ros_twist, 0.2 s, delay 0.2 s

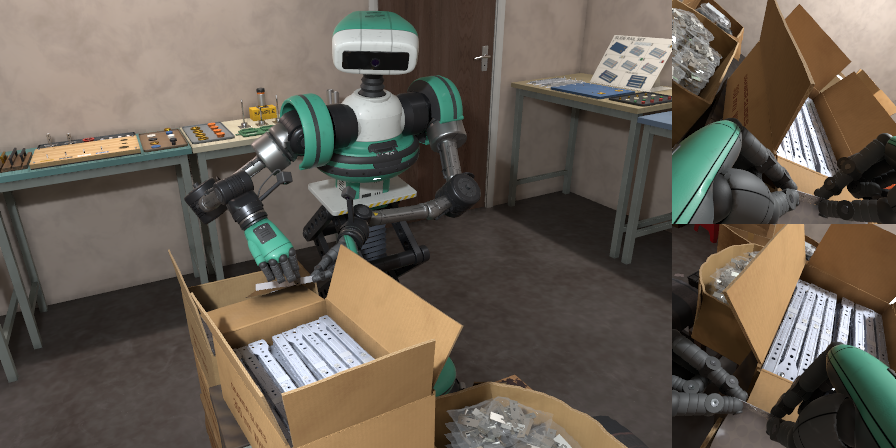R 448 -410 934, -2 30 -95, 100 3 -1, 0, tips 15 39 124, 17 52 126, 6 43 75, -10 40 66, -22 39 59. L 446 -361 923, 15 -97 -21, -98 -18 11, 0, tips 15 -43 124, 17 -52 125, 7 -45 63, -10 -43 56, -22 -42 51. Base. Camera 1391 -742 1483, -83 38 -40, 44 90 -5

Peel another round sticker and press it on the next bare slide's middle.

right_twist: {linear: {x: 0.000, y: 0.000, z: 0.000}, angular: {x: 0.00, y: 0.00, z: 0.00}}
right_gripper: {position: 0.000}
right_thumb: {thumb_x: 0.002, thumb_y: 0.014, thumb_z: -0.002}
right_index: {index_x: 0.003, index_y: -0.013, index_z: -0.005}
right_middle: {middle_x: 0.000, middle_y: 0.000, middle_z: -0.008}
right_ring: {ring_x: 0.000, ring_y: 0.000, ring_z: -0.008}
right_little: {little_x: 0.002, little_y: 0.000, little_z: -0.005}
left_twist: {linear: {x: 0.000, y: 0.000, z: 0.000}, angular: {x: 0.00, y: 0.00, z: 0.00}}
left_gripper: {position: 0.000}
left_thumb: {thumb_x: 0.000, thumb_y: 0.000, thumb_z: 0.000}
left_index: {index_x: 0.000, index_y: 0.000, index_z: 0.000}
left_middle: {middle_x: 0.000, middle_y: 0.000, middle_z: 0.000}
left_ring: {ring_x: 0.000, ring_y: 0.000, ring_z: 0.000}
left_little: {little_x: 0.000, little_y: 0.000, little_z: 0.000}
cmd_vel: {linear: {x: 0.000, y: 0.000}, angular: {z: 0.00}}
